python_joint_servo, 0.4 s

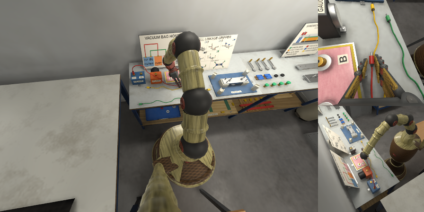R joints 8 40 20 84 -32 59 -57, 571 -199 28, -35 -42 -84, -91 36 20, 23. Torso joints 256. Camera 38 173 865, 40 -12 -91, -28 -96 0
arm.servo_j([0.133, 0.698, 0.352, 1.458, -0.562, 1.035, -0.995])
arm.gripper.move(0.023)
torso.move(0.256)

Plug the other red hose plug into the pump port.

arm.servo_j([0.132, 0.698, 0.354, 1.460, -0.566, 1.032, -0.992])
arm.gripper.move(0.000)
